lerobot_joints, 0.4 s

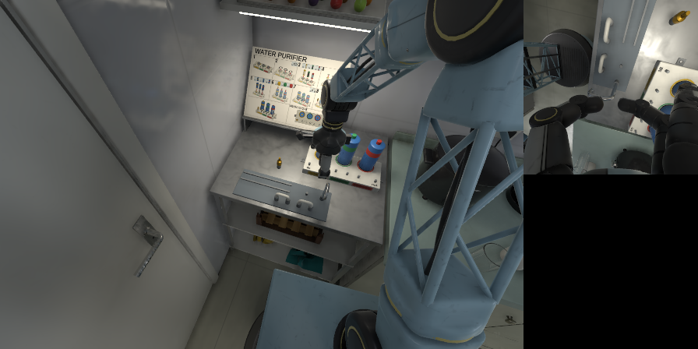R joints -18 24 -1 118 1 47 11, 560 149 1006, -13 -4 -99, 99 9 -14, 22, tips 0 -24 158, 30 116 164, 0 21 160, -30 124 157. Torso joints 532. Base. Camera 10 222 1674, 57 15 -81, 25 -97 0
{"j1.pos": -17.7, "j2.pos": 23.6, "j3.pos": -1.3, "j4.pos": 117.7, "j5.pos": 0.5, "j6.pos": 46.8, "j7.pos": 10.8, "grip.pos": 14, "thumb_x.pos": 0.0, "thumb_y.pos": -23.7, "thumb_z.pos": 157.6, "index_x.pos": 30.3, "index_y.pos": 116.2, "index_z.pos": 164.2, "middle_x.pos": 0.0, "middle_y.pos": 21.4, "middle_z.pos": 159.8, "ring_x.pos": -30.3, "ring_y.pos": 124.3, "ring_z.pos": 156.9, "t1.pos": 531.9, "forward.pos": 0.0, "left.pos": 0.0, "turn_left.pos": 0.0}

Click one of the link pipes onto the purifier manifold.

{"j1.pos": -18.7, "j2.pos": 28.8, "j3.pos": 0.3, "j4.pos": 122.6, "j5.pos": 5.3, "j6.pos": 39.7, "j7.pos": 14.6, "grip.pos": 14, "thumb_x.pos": 0.0, "thumb_y.pos": -23.6, "thumb_z.pos": 157.7, "index_x.pos": 30.3, "index_y.pos": 121.2, "index_z.pos": 159.6, "middle_x.pos": 0.0, "middle_y.pos": 20.7, "middle_z.pos": 159.7, "ring_x.pos": -30.3, "ring_y.pos": 124.3, "ring_z.pos": 156.8, "t1.pos": 531.8, "forward.pos": -0.2, "left.pos": 0.0, "turn_left.pos": 0.0}
